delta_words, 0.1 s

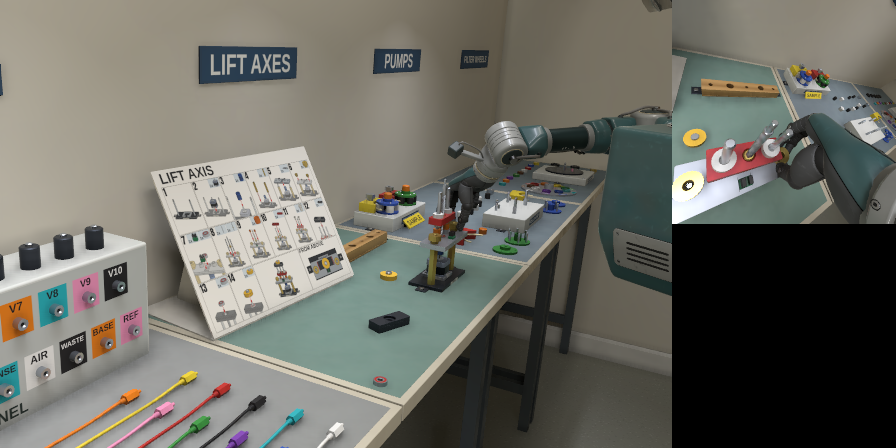R 282 389 1426, -11 99 -5, -32 1 95, 16, tips 10 33 123, 25 63 125, 6 64 125, -10 43 56, -22 42 50. Base. Camera 504, 1 27 96, 100 -5 0

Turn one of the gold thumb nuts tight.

R right 1 down 1 cw 4 close 15t513525490i497488496m499486494r500499500l500500500 B500500500
